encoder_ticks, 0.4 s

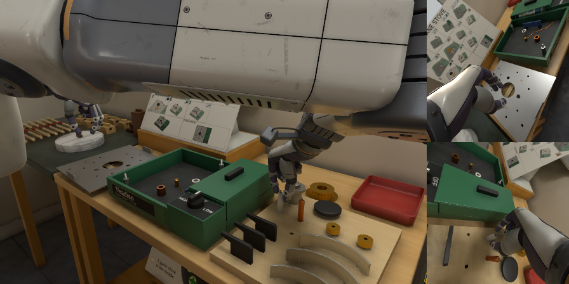R joints 50 83 -72 102 104 -38 -39, 472 -395 851, -1 0 -100, 72 69 -1, 12, tips 15 27 124, 15 66 125, 6 43 74, -10 40 66, -21 39 59. L joints 94 64 -108 119 81 -40 6, 485 185 932, 0 0 -100, -63 78 0, 24, tips 15 -27 124, 24 -66 125, 7 -67 125, -10 -40 66, -21 -39 59. Torso joints 693. Base. Camera -119 -509 1186, 85 40 -34, 41 -91 -3
2615,2994,1231,3209,3233,1615,1608,12,15,27,124,15,66,125,6,43,74,-10,40,66,-21,39,59,3122,2773,822,3400,2971,1595,2119,24,15,-27,124,24,-66,125,7,-67,125,-10,-40,66,-21,-39,59,693,0,0,2048

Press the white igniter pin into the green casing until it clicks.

2609,2989,1228,3204,3233,1624,1603,11,15,30,124,15,64,125,6,43,74,-10,40,66,-21,38,59,3122,2774,822,3400,2971,1595,2119,24,15,-27,125,24,-66,126,7,-67,125,-10,-40,66,-21,-39,59,693,0,0,2048
